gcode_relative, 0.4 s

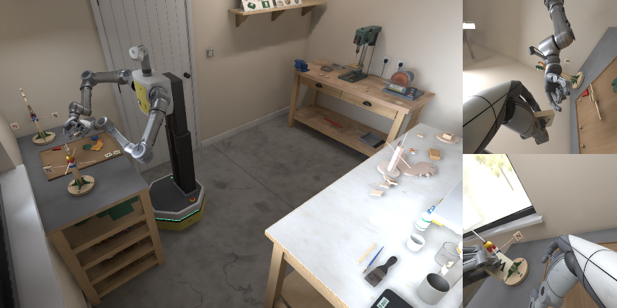R 598 -95 1072, -13 84 -53, 99 5 -16, 36, tips 13 14 126, 16 87 127, 7 47 80, -11 43 71. L 588 -15 1120, 68 -25 -69, -21 83 -52, 0, tips 18 -40 122, 19 -62 124, 7 -49 68, -11 -47 60. Base. Camera 750 1804 2081, -50 -63 -59, -78 62 0

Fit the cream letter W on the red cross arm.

T1 G91 G1 X0.8 Y-0.6 Z0.0 A0.0 B0.0 C0.0 S36.4
T2 G91 G1 X18.6 Y37.6 Z82.4 A6.0 B7.7 C12.1 S0.0
T2 M100 (thumb) -1.0 0.7 0.1
